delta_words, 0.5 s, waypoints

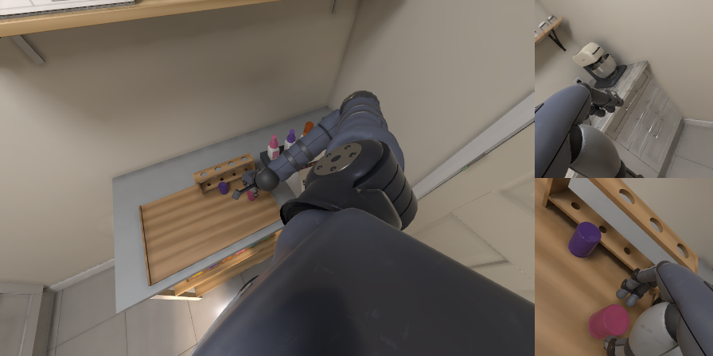R -67 643 386, 0 100 -1, -53 1 85, 46, tips 15 17 125, 24 79 126, 6 77 126, -10 40 66, -21 39 60. L -553 315 -188, -33 94 10, 90 34 -26, 96, tips 15 12 123, 21 -106 124, 4 -106 125, -13 -107 122, -28 -104 102. Base. Head -54 55. Camera 705, 0 82 57, 100 0 0

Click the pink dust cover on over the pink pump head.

R down 13 tipaway 0 close 28t501520496i499483498m500485497r500500498l501500498 L right 0 B500500500 E500500
